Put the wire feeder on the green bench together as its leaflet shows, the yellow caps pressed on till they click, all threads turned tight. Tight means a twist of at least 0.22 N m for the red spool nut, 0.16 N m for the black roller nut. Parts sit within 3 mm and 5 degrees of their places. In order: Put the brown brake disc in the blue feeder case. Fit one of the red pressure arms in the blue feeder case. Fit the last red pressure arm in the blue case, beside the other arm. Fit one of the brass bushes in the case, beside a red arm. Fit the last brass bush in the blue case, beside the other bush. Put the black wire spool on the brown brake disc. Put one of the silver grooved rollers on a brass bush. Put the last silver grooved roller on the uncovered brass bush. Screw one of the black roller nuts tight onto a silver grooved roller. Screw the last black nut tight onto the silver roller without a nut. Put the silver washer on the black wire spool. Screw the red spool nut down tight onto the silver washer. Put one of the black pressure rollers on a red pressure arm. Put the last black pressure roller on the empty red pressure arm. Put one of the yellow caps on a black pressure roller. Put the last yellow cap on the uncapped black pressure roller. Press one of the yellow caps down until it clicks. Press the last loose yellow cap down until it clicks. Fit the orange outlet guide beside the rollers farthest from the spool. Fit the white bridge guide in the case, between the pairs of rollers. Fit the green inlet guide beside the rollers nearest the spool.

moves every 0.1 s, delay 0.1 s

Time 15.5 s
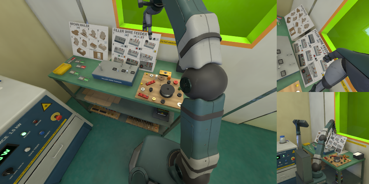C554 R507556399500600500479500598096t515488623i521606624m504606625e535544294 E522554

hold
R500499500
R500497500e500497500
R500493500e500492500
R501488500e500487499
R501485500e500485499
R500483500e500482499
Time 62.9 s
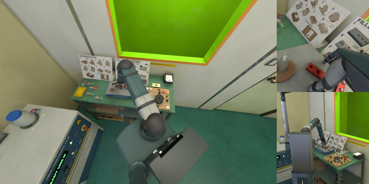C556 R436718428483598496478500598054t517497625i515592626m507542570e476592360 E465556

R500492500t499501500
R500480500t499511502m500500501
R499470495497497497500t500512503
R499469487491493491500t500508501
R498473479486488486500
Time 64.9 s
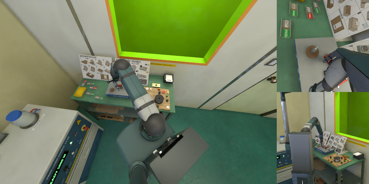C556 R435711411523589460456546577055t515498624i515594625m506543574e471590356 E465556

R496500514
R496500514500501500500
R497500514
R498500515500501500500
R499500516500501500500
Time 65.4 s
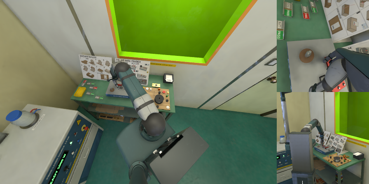C556 R433712418523589460456546577055t515498624i515594625m506543574e471598359 E465556

R500500516500502500500
R502500515
R504500514501502500500
R505500514
R507500513500502500500
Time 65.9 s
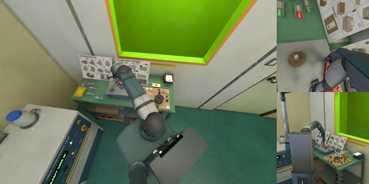C556 R434712425521589460458546579055t515498624i515594625m506543574e473603360 E465556

R508500513500502500500
R509500512500503500500
R510500511500503500500
R511500511
R512500510500502500500
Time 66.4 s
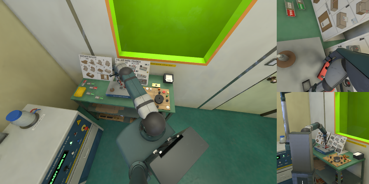C556 R438712432520589459462546580055t515498624i515594625m506543574e475608362 E465556

R509497506500502500500
R502490503
R497484500
R497480499500499500500
R499482500
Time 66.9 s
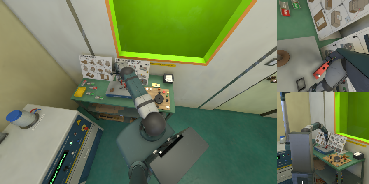C556 R440709434519589458464546581055t515498624i515594625m506543574e477607363 E465556

hold
hold
hold
hold
R502500495508505505500t500497500i500504500
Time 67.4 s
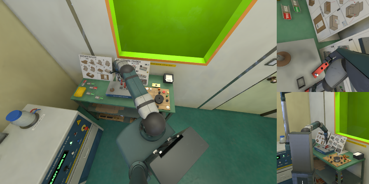C556 R440704434519589459463546581055t515498624i515594625m506543574e477604363 E465556

R504499491517511511500
R506497487522514515500
R507499484524515518500
R506500485522514519500
R504500490514508512500
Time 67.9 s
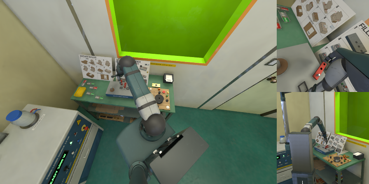C556 R441704431496599484473515595060t515496624i515598625m506543574e479584359 E465556

hold
hold
hold
hold
R501504514501498497500
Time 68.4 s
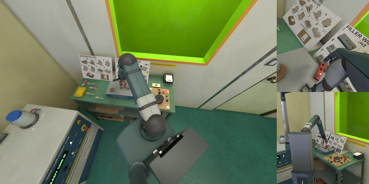C556 R442704429484599497479500598060t515495624i515598625m506543574e480581357 E465556

R502509528501495495500
R502518530501495495500
R501524521501496496500
R501526510
R501524503
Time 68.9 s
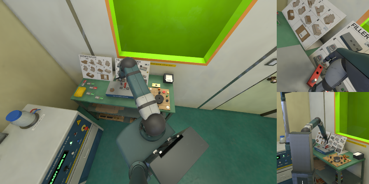C556 R443712439492600497472501596060t515495624i515598625m506543574e480594362 E465556

R501515500
R501506500
R500500500
hold
Rt500506500i500495500
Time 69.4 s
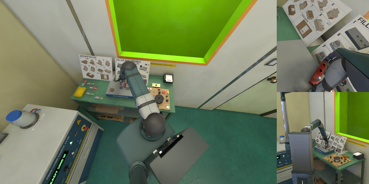C556 R443718440492600497472500596060t515495624i515598625m506543574e480597363 E465556

hold
Rt500506500i500496500
Rt500506500i500496500
Rt500502500i501500500
Rt500505501i500496501m500500499
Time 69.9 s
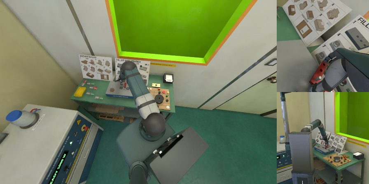C556 R443718440492600497472500596052t515502624i515594625m506543574e480597363 E465556

R500498500t500507501i500493501m500500497
R500487500
R501475500m500500497
R505466498500501500500t501507500m500500497
R512465495500503501500m500500497
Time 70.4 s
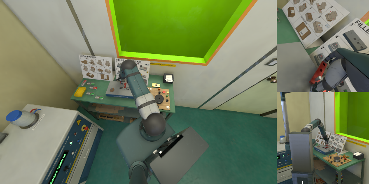C556 R443711440492600498472500596050t515503625i515593626m506543571e481590361 E465556

R528473489499507503500m500500497
R543484483499511504500
R552492479499513504500m500500497
R554496478499514504500
R551503479499514504500
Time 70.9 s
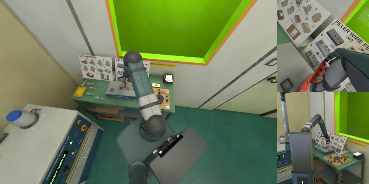C556 R461701432486599499489499599050t515503624i515593626m507543566e491575358 E465556

R543511483499512504500t500506500m500501499
R527521490499507502500
R512526496
R503519500
R501507500500500500500
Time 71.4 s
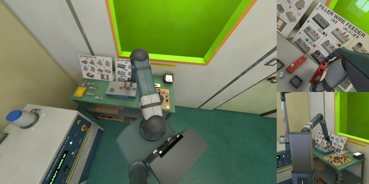C556 R475708426481598500503500600051t515503624i515593626m506544565e496577361 E465556

hold
hold
hold
hold
R500505500
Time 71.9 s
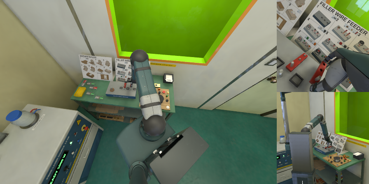C556 R475710426481598500503500600051t515503624i515593626m506544565e496578361 E465556

R500510499500501501500
R499512499
R499512500
R500512500
R501511500
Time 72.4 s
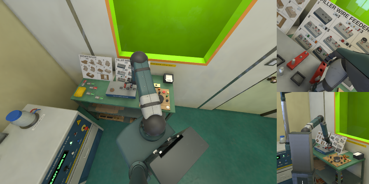C556 R475714426480598500504500600051t515503624i515593626m506544565e495582363 E465556

R500507500
R500503500
hold
hold
Rt500505501i501495501
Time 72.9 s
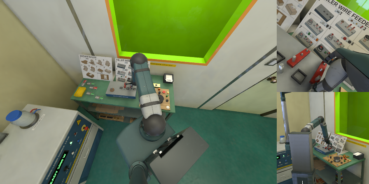C556 R475718426481598501504500600051t515503624i515593626m506544565e495585364 E465556

Rt500502500i500498500
Rt500499500i500501500
Rt500497500i499503500
Rt500497500i500503500
hold
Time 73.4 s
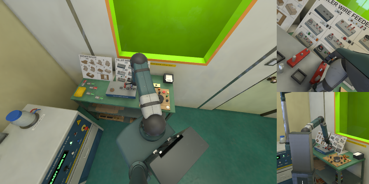C556 R475718426481598501504500600055t515501624i514596626m506544565e495585364 E465556

R500498500t500497500i500498500
R500491500
R500484500t501497500
R500479500
R500481499t502498500
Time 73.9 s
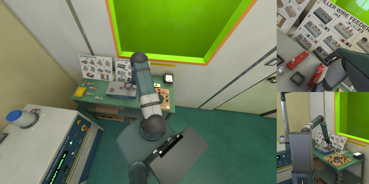C556 R475712426481598501504500600056t514498624i515594626m506544565e495580362 E465556

R500487500t502498499
hold
Rt501498500i500501500m500499503
Rt500500501m500499506
R500498499t500509501i501496500m500499509
